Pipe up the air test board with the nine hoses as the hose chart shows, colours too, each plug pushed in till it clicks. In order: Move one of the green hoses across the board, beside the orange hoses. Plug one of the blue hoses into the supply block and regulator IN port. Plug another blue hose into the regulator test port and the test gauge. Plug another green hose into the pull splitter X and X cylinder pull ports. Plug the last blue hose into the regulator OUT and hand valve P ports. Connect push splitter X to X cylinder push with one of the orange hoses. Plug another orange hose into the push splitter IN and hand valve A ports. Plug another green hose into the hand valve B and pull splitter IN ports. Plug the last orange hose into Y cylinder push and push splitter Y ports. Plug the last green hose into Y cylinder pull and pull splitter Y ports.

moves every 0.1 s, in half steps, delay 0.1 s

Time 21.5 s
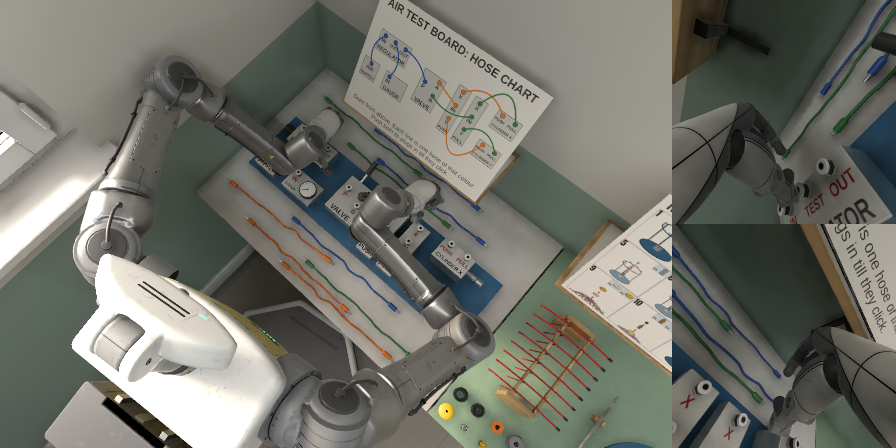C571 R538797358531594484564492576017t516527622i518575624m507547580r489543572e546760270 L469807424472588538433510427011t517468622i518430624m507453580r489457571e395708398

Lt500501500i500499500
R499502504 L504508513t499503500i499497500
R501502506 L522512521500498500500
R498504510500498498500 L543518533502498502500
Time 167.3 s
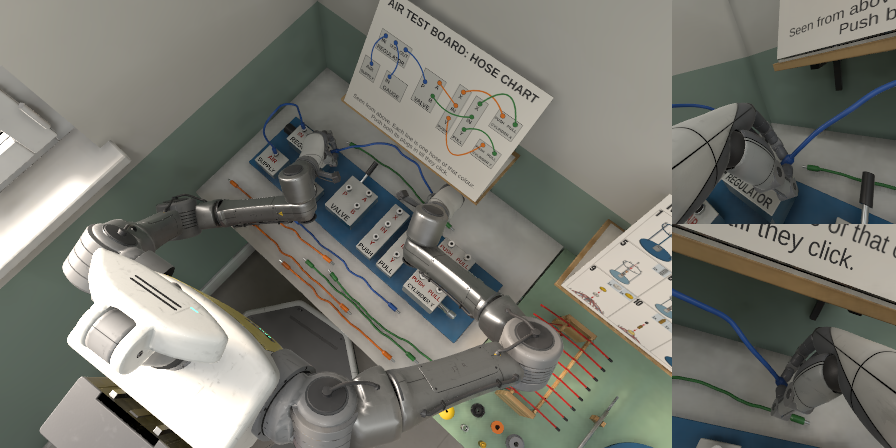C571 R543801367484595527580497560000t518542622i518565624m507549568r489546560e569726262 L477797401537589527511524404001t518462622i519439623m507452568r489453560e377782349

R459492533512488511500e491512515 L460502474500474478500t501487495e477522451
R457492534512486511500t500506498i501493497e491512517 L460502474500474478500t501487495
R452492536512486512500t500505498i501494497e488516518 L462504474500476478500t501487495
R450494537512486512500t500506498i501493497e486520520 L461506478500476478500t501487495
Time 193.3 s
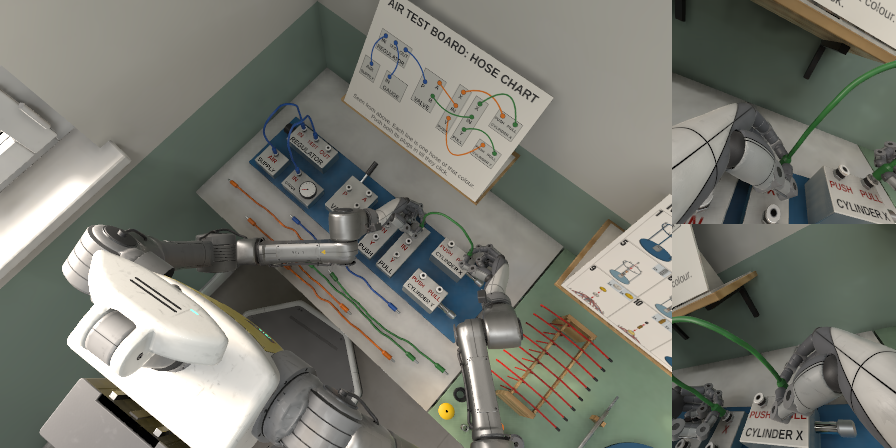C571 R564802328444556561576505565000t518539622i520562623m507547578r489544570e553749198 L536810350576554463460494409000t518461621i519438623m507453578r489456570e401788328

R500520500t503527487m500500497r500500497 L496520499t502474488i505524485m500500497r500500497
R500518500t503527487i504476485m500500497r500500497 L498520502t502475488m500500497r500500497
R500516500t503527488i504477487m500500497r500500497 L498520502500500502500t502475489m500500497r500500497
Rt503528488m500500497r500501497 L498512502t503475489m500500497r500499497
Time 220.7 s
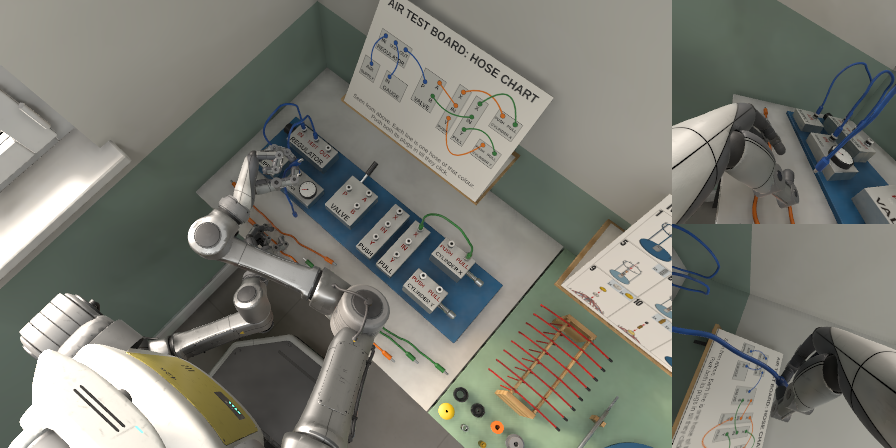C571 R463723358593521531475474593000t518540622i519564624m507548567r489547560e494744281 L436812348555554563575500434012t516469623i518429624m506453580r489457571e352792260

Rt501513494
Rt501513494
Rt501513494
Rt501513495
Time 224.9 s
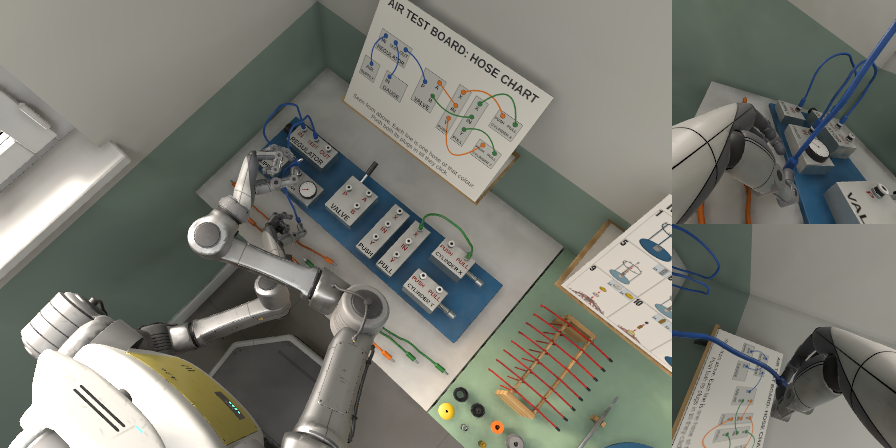C571 R463723358593521531475474593000t518541622i519564624m507548567r489547560e494744281 L449815358558549565575499434011t517468623i518429624m506453580r489457571e363794269

Rt501513495 L507496505
Rt501513495
Rt501513494
Rt501513494
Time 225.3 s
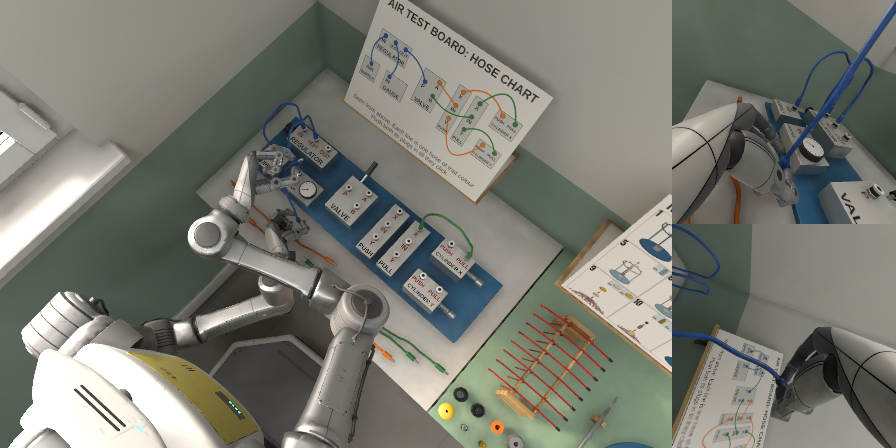C571 R463723358593521531475474593000t518541622i519564624m507548567r489547560e494744281 L451815360558549565575499434011t517468623i518429624m506453580r489457571e365795271

Rt501513494 Lt500499500i500501500
Rt501513495 L500500498t501495500i500504500
Rt501513495 Lt501494500i500505500
Rt501513494 Lt501494500i500505500
Rt501513494 Lt501494500i501506500
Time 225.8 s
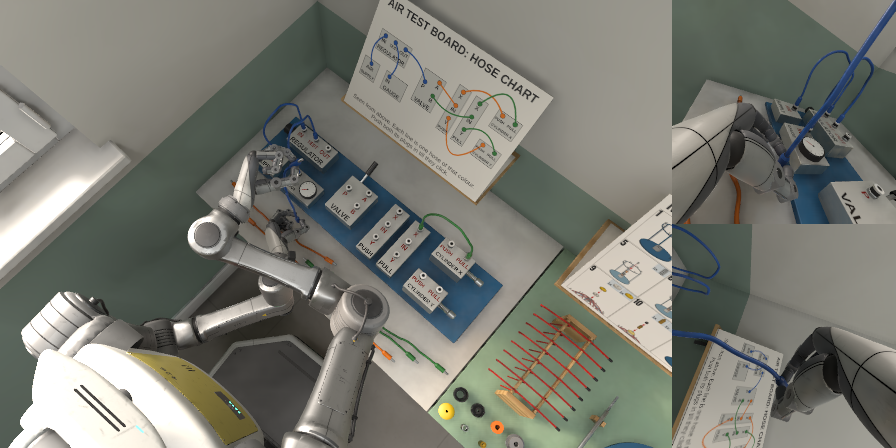C571 R463723358593521531475474593000t518541622i519564624m507548567r489547560e494744281 L451815360558549565575499434004t517463623i518433624m506453580r489457571e365795271

Rt501513494 Lt501494500i501506500
Rt501513495 Lt500498500i500503500
Rt501513495 Lt501492496i501508495m500500499r500500499
Rt501513495 Lt502482491i504518489m500500497r500500497
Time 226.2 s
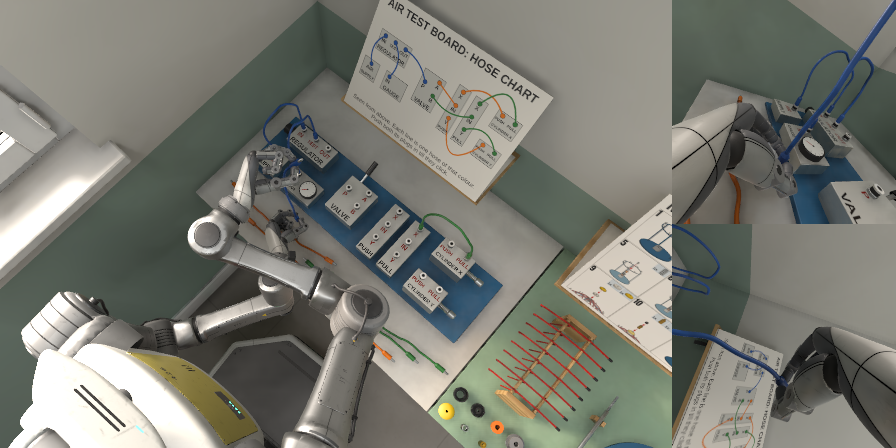C571 R463723358593521531475474593000t518541622i519564624m507548567r489547560e494744281 L451815360558549565575499434000t518460623i519436625m506453580r489457571e365795271

Rt501513494 Lt503473485i506526482m500500496
Rt501513494 Lt503474487r500500497
Rt501513494 Lt502478489i498518488m500500497r500500497
Rt501513495 Lt502479490i503520488m500500497r500500497
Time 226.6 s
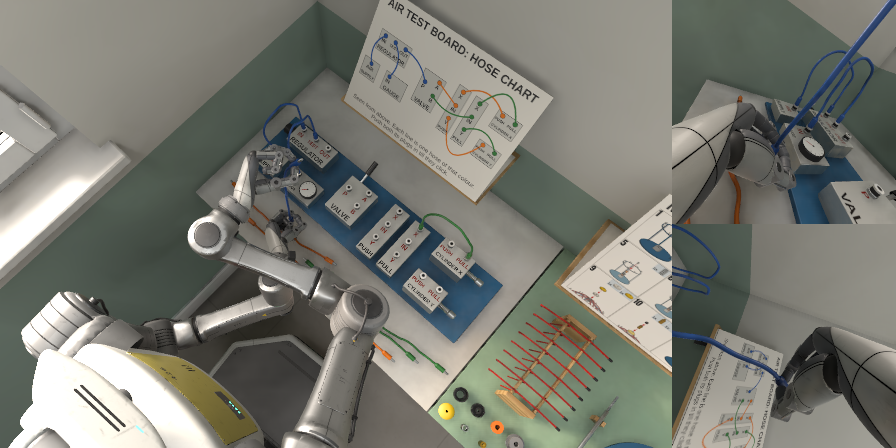C571 R463723358593521531475474593000t518541622i519564624m507548567r489547560e494744281 L451815360558549565575499434000t519453619i521443620m506453575r489457567e365795271

Rt501513495 Lt502479490m500500497r500500497
Rt501513495 Lt502478489i504520487m500500497r500499497
Rt501513494 Lt502477488i504521486m500500497r500499497
Rt501513494 Lt504479489i504519487m500500497r500499497
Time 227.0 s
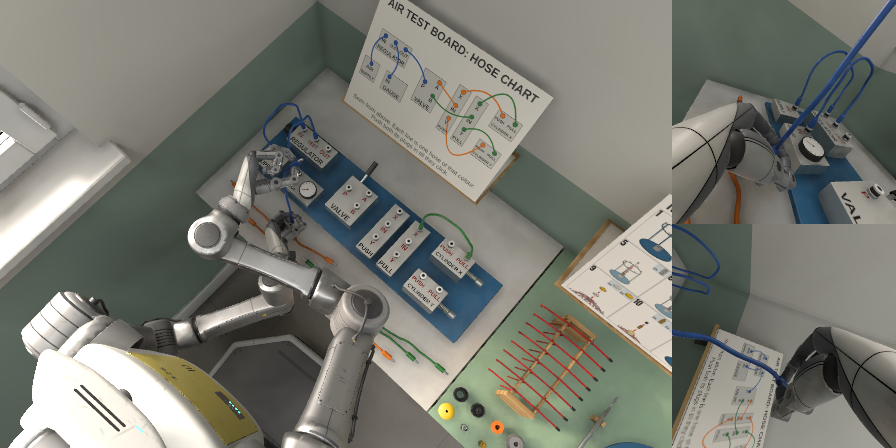C571 R463723358593521531475474593000t518541622i519564624m507548567r489547560e494744281 L451815360558549565575499434000t519453620i520444621m507453571r489456563e365795271

Rt501513494 Lt503484492i503514490m500500497r500499497
Rt501513495 Lt502490495i502509494m500499497r500499497
Rt501513495 Lt501496498i501503498m500499497r500499497
Rt501513495 Lt499502501i499497501m500499497
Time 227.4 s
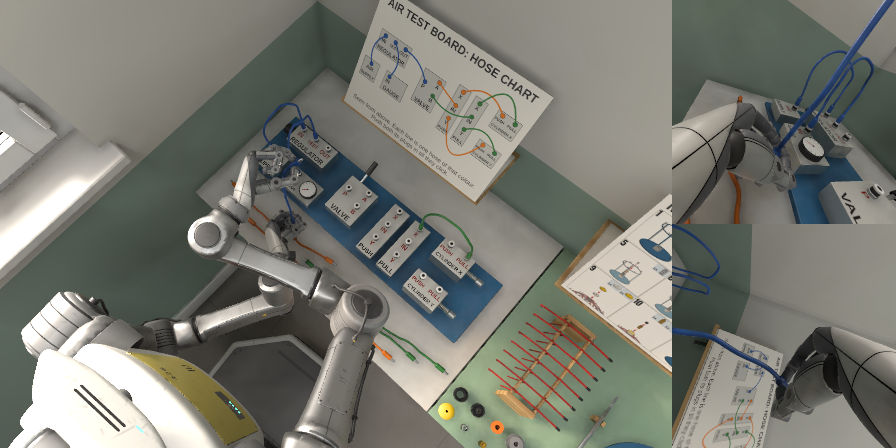C571 R463723358593521531475474593000t518541622i519564624m507548567r489547560e494744281 L451815360558549565575499434000t519453620i521443621m507452568r489455560e365795271

Rt501513494 Lt499504501i498495501m500499499r500498500
Rt501513494 Lt499506502i499496502m500501514r500502513
Rt501513494 Lt499502502i499499502
Rt501513495 Lt500500501
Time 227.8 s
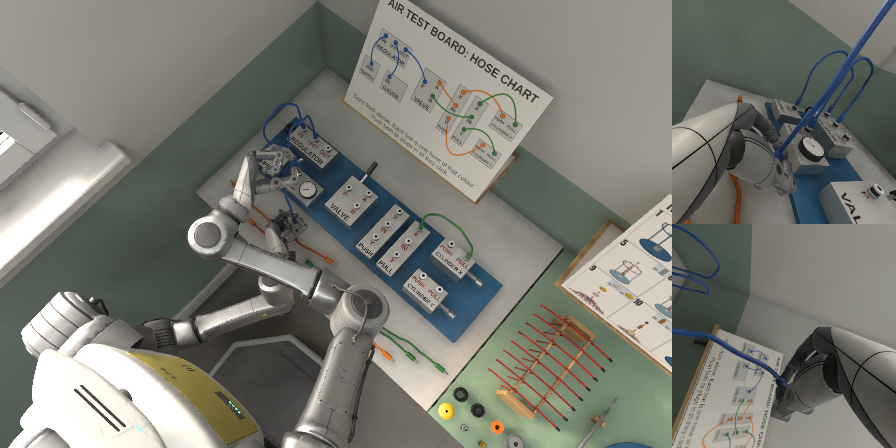C571 R463723358593521531475474593000t518541622i519564624m507548567r489547560e494744281 L451815360558549565575499434000t518458622i520438623m507453574r489456566e365795271

Rt501513495 Lt500498500i499502500
Rt501513495 Lt501497500i500503500m500500501
Rt501513494
Rt501513494 Li500503500
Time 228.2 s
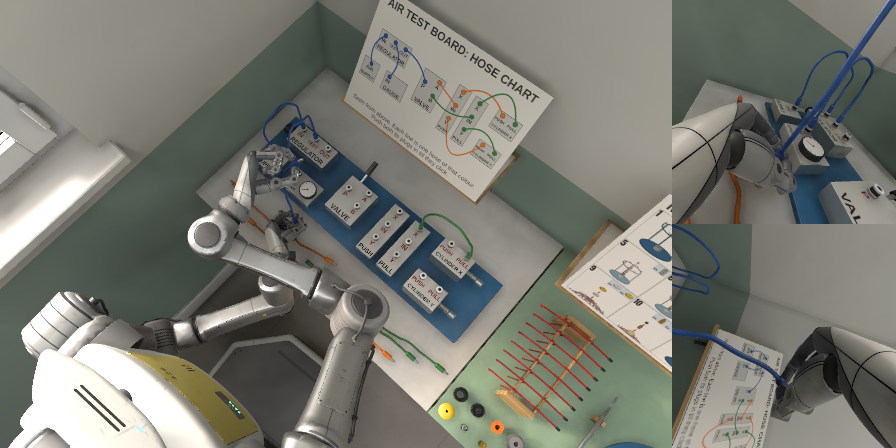C571 R463723358593521531475474593000t518541622i519564624m507548567r489547560e494744281 L451815360558549565575499434000t519456622i519440624m507453580r489456571e365795271

Rt501513494 Lt501496498i501504497
Rt501513495 Lt501495497i501505496m500500499r500500499
Rt501513495 Lt500501499i500499498
Rt501513495 Lt498510501i498491501m500500501r500501500
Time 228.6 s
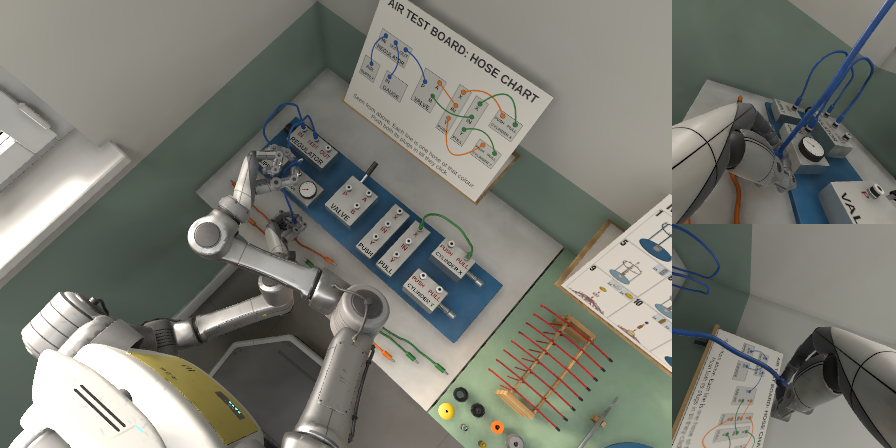C571 R463723358593521531475474593000t518541622i519564624m507548567r489547560e494744281 L451815360558549565575499434000t519454621i520442622m507453579r489456571e365795271

Rt501513494 Lt498513501i498488501m500500501r500500501
Rt501513494 Lt498511501r500500501
Rt501513494
Rt501513495 Li500499500
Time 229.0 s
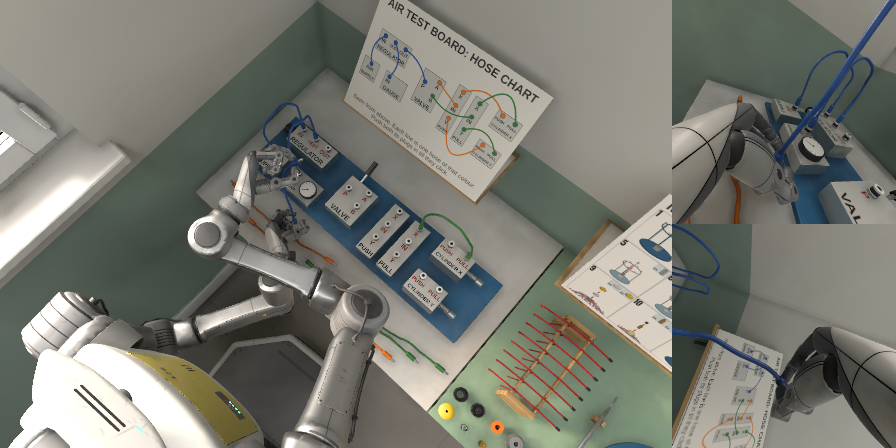C571 R463723358593521531475474593000t518541622i519564624m507548567r489547560e494744281 L451815360558549565575499434009t517467622i518430623m507453580r489456571e365795271

Rt501513495
Rt501513495
Rt501513494
Rt501513494
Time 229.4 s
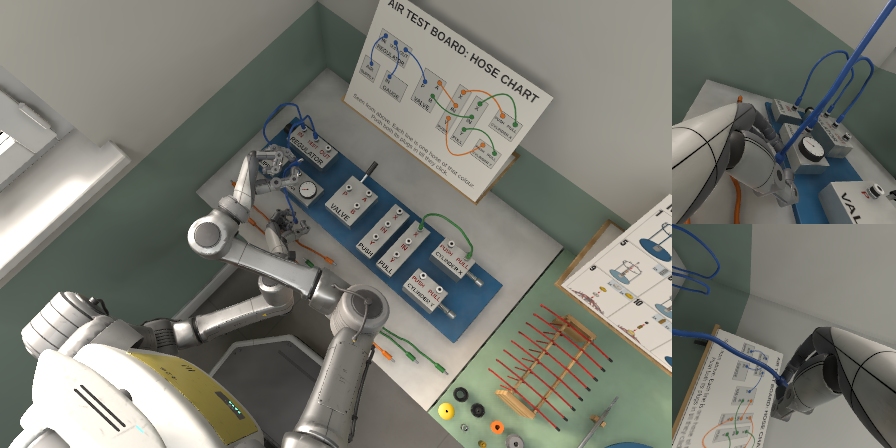C571 R463723358593521531475474593000t518541622i519564624m507548567r489547560e494744281 L451815360558549565575499434010t517468622i518430623m507453580r489456571e365795271

Rt501513494
Rt501513495
Rt501513495i503487494
Rt501513495
Rt500513495i502487494
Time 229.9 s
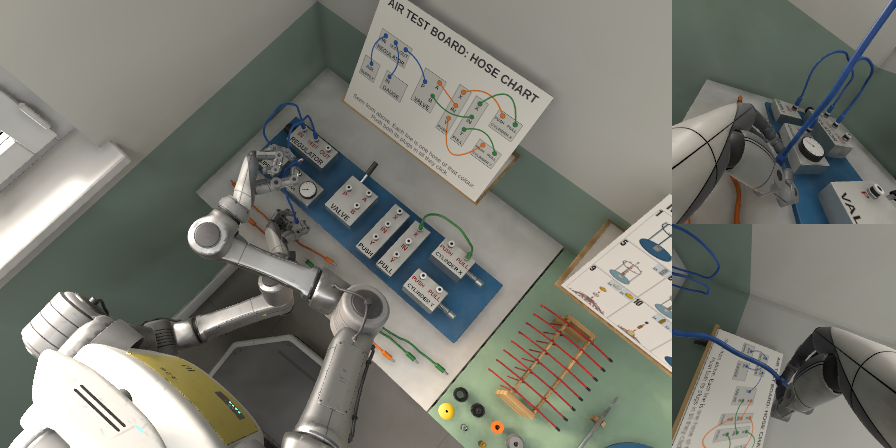C571 R463723358593521531475474593000t518541622i519564624m507548567r489547560e494744281 L451815360558549565575499434010t517468622i518430623m507453580r489456571e365795271

Rt501513495
Rt501513495
Rt501513494
Rt501513494
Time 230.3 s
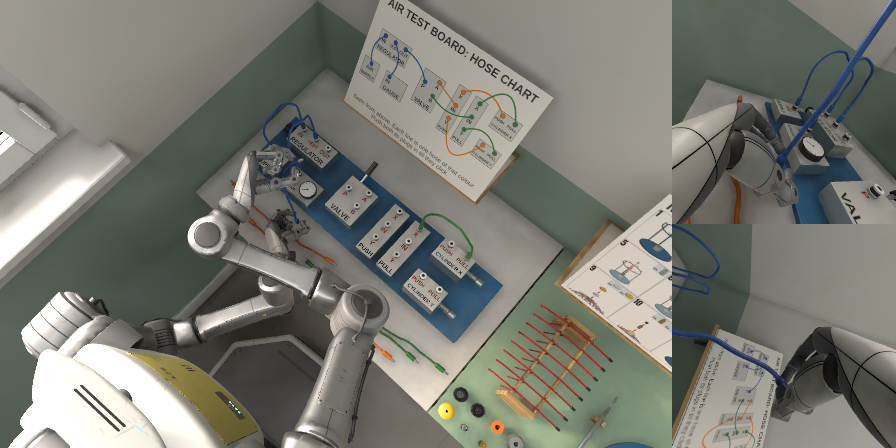C571 R463723358593521531475474593000t518541622i519564624m507548567r489547560e494744281 L451815360558549565575499434010t517468622i518430623m507453580r489456571e365795271

Rt501513494
Rt501513494
Rt501513495
Rt501513495
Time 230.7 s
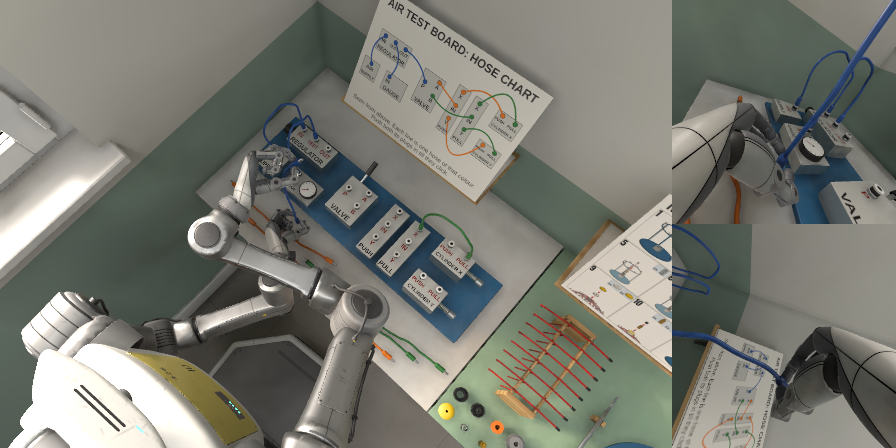C571 R463723358593521531475474593000t518541622i519564624m507548567r489547560e494744281 L451815360558549565575499434010t517468622i518430623m507453580r489456571e365795271

Rt501513495
Rt501513494
Rt501513494 Lt500498500i500501500
Rt501513494 L499496494t501495500i500504500
Rt501513495 L498496491t501495500
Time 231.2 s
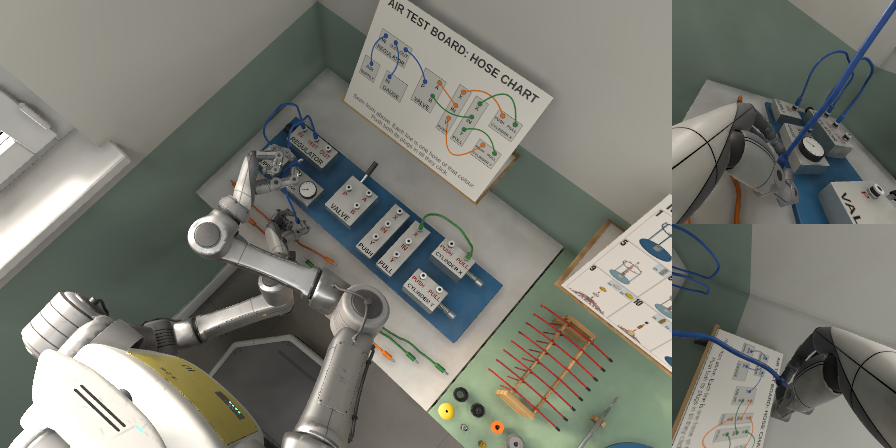C571 R463723358593521531475474593000t518541622i519564624m507548567r489547560e494744281 L451815360558549565575499434010t517468622i518430623m507453580r489456571e365795271

Rt501513495 L497496493t501495500i500504500
Rt501513495 Lt501495500i501504500
Rt501513494 Lt501495500i501504500
Rt501513494 Lt501495500i501504500
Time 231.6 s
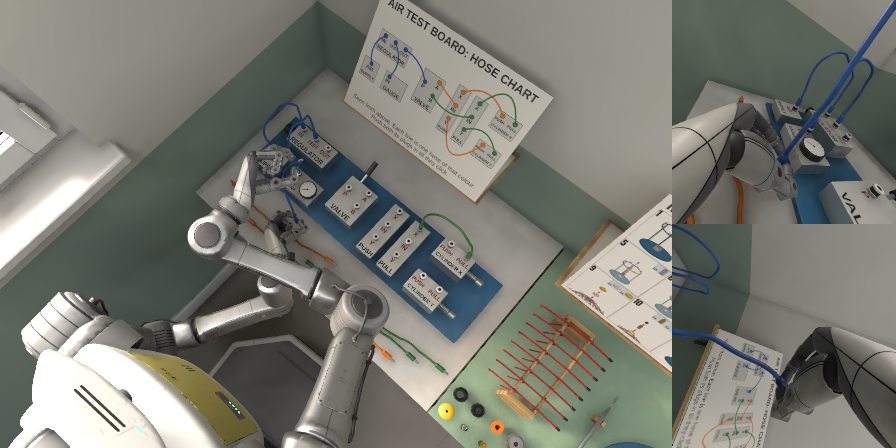C571 R463723358593521531475474593000t518541622i519564624m507548567r489547560e494744281 L451814359558549565575499434002t518461623i518434624m507453580r489456571e365795270

Rt501513494 Lt500498499i500502499
Rt501513495 Lt500496497i500505497m500500497r500500498
Rt501513495 Lt501495497i501506496r500500497
Rt501513495 Lt501494498i501506498m500500496r500500497
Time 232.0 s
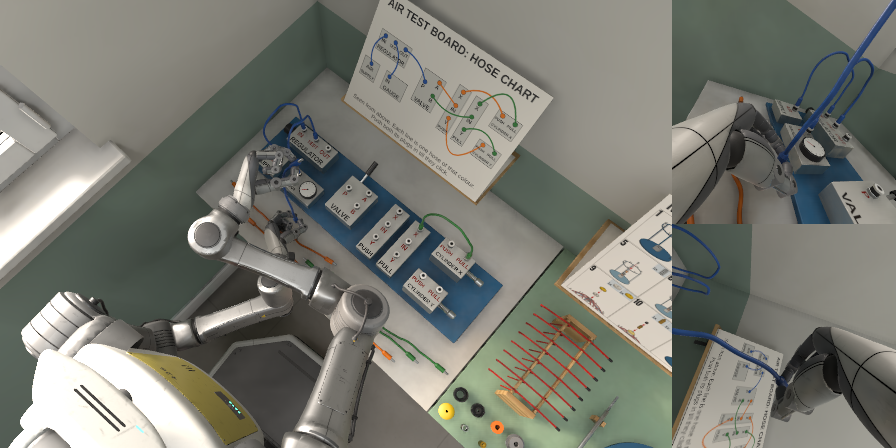C571 R463723358593521531475474593000t518541622i519564624m507548567r489547560e494744281 L451814359558549565575499434000t518460623i519435624m507453580r489456571e365795270

Rt501513494 Lt500494499m500500497r500500497
Rt501513494 Lt500495499m500500497r500500497
Rt501513494 Lm500500497r500500497
Rt501513495 Lt500496499i500504498
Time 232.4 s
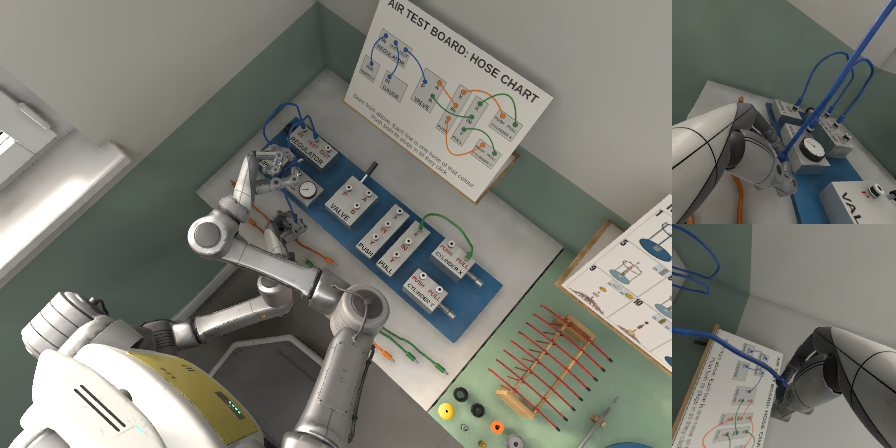C571 R463723358593521531475474593000t518541622i519564624m507548567r489547560e494744281 L451814359558549565575499434000t518459622i519436624m507453575r489456567e365795270

Rt501513495 Lt500499500i500501500m500500501r500500501
Rt501513495 L500498498500498500500t500501500i500499500m500500502r500500502
Rt501513494
Rt501513494 L500496498500500500500i500499499
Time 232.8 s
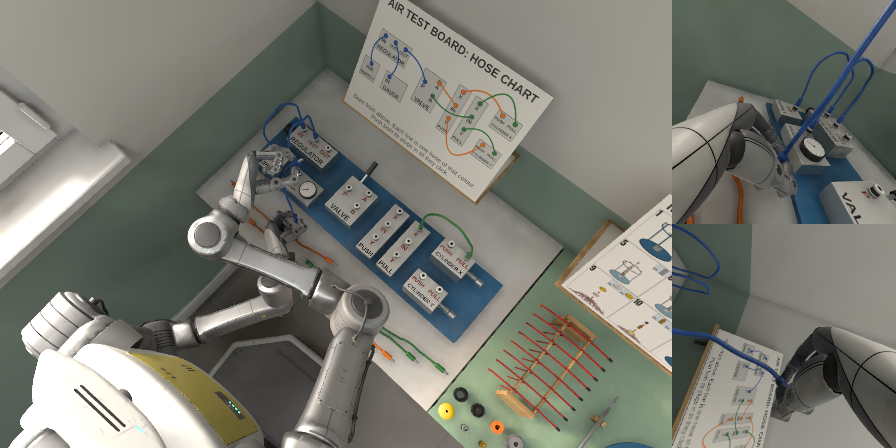C571 R463723358593521531475474593000t518541622i519564624m507548567r489547560e494744281 L451815359558549565575499434000t518460623i519435624m507453574r489456566e365795270

Rt501513494 L499494496t500501500
Rt501513495 L497494493t500504500i500497500
Rt501513495 L497494493t499506500i499496500m500500502r500500502
Rt501513495 L499494496m500500504r500500503
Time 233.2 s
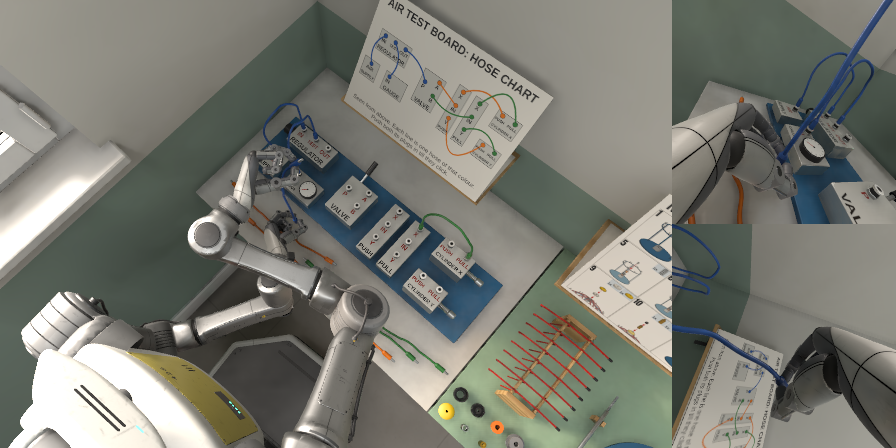C571 R463723358593521531475474593000t518541622i519564624m507548567r489547560e494744281 L450814358558549565575499434002t518462622i519434623m507453575r489456567e365795270

Rt501513494 L499496496i499500500r500500503
Rt501513494 Li500501500r500500502
Rt501513494 Lm500500502
Rt501513495 Lr500500501
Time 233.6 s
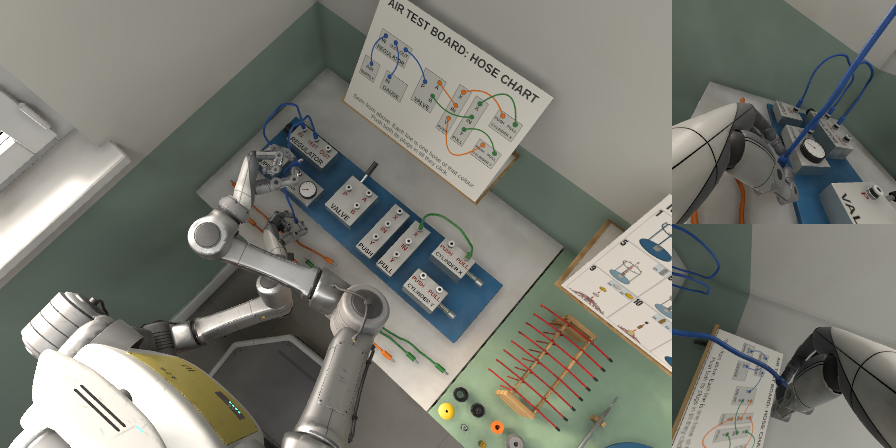C571 R463723358593521531475474593000t518541622i519564624m507548567r489547560e494744281 L450813358558549565575499434008t517466622i518431624m507453579r489456571e364794269

Rt501513495
Rt501513495 L498498498
Rt501513494 L497498495
Rt501513494
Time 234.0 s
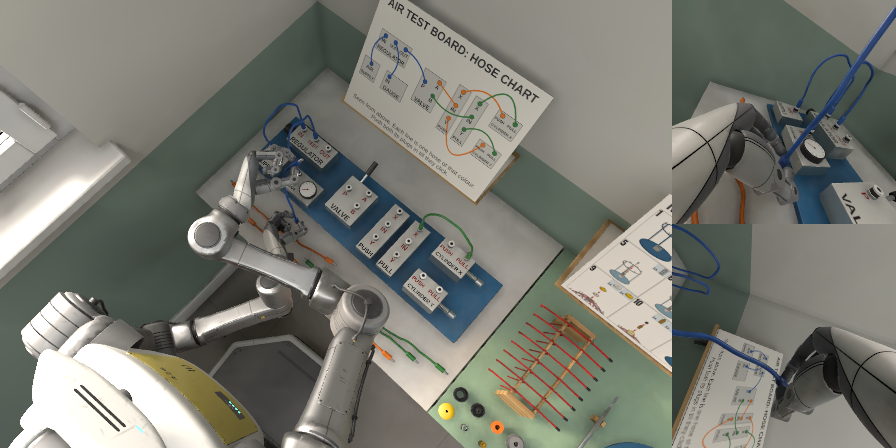C571 R463723358593521531475474593000t518541622i519564624m507548567r489547560e494744281 L450813358558549565575499434008t517467622i518431624m507453580r489456571e364794269

Rt501513494
Rt501513495
Rt501513495
Rt501513495 Lt500498500i500502500
Rt501513494 Lt501495500i501505500
Rt501513494 Lt501495500
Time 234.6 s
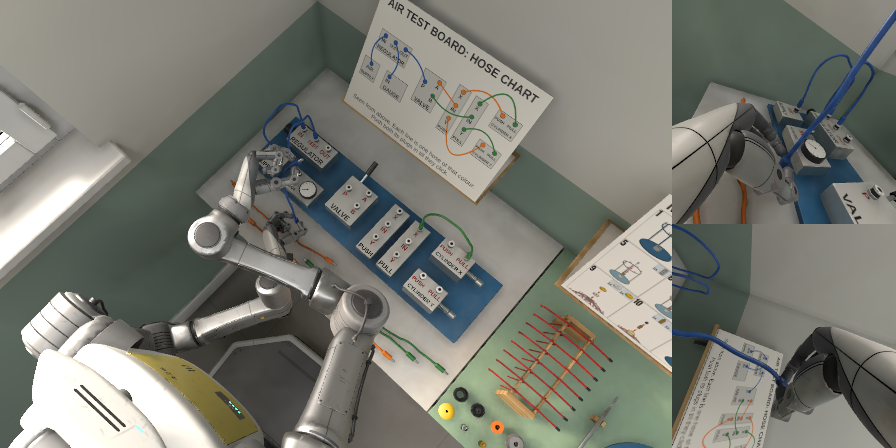C571 R463723358593521531475474593000t518541622i519564624m507548567r489547560e494744281 L450813358558549565575499434007t517466622i518432624m507453580r489456571e364794269

Rt501513495 Lt501495500i501505500
Rt501513495 Lt500498500i500502500
Rt501513495 Lt500497499i500503499m500500499r500500499
Rt501513494 Lt501494498i501506497m500500497r500500497
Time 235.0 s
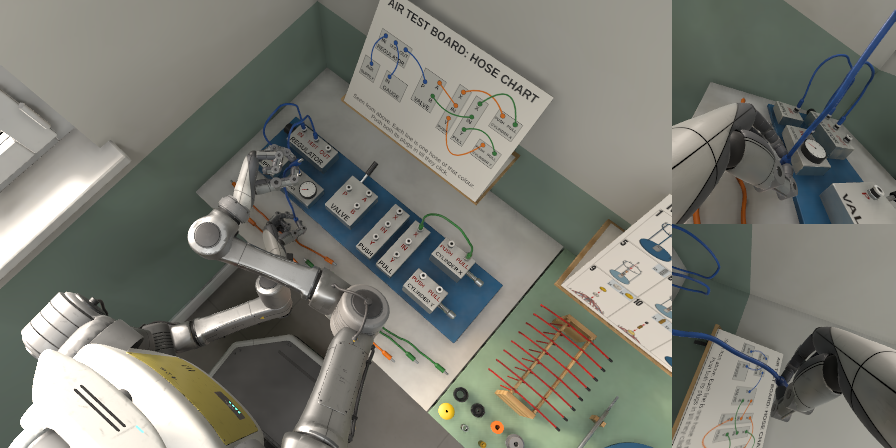C571 R463723358593521531475474593000t518541622i519564624m507548567r489547560e494744281 L450813358558549565575499434001t518462623i519436624m507453580r489456571e364794269

Rt501513494 Lm500500496
Rt501513494 Lt501493498i501506497r500500497
Rt501513495 Lt501494498m500500497r500500497
Rt501513495 Lm500500497r500500497
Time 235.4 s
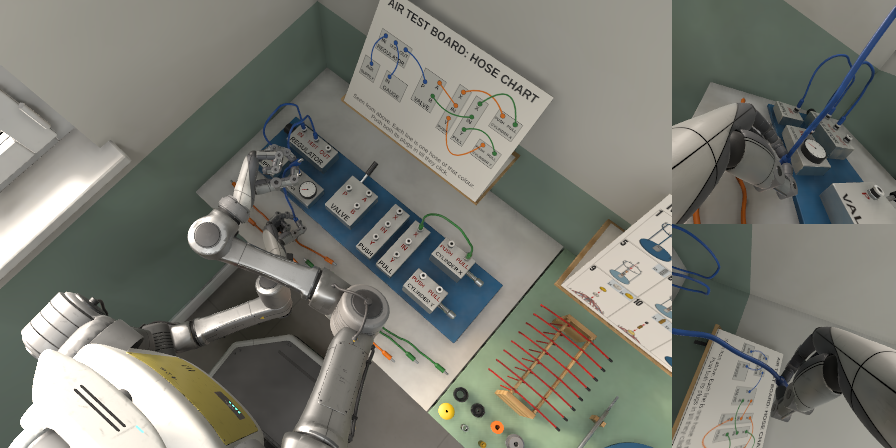C571 R463723358593521531475474593000t518541622i519564624m507548567r489547560e494744281 L450813358558549565575499434000t518461622i519436624m507453576r489456568e364794269

Rt501513495 Lm500500497r500500497
Rt501513495 Lt500494498m500500497r500499497
Rt501513494 Lt501491497i502509496m500500497r500499497
Rt501513494 Lt501482493i503517491m500499498r500499498
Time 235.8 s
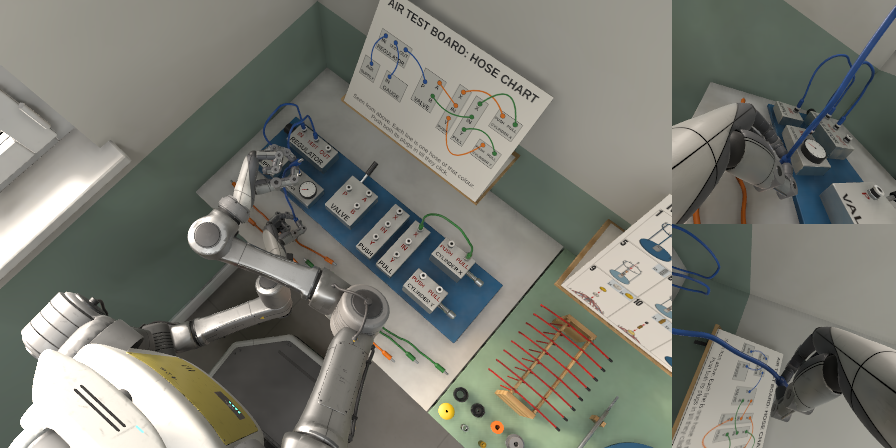C571 R463723358593521531475474593000t518541622i519564624m507548567r489547560e494744281 L450813358558549565575499434000t518461622i519436624m507453572r489456564e364794269

Rt501513494 Lt503473487i505526484m500499498r500499499
Rt501513495 Lt503473486i506526483m500499498r500499499
Rt501513495 Lt503472486m500499498r500499499
Rt501513495 Lt503472486r500499499
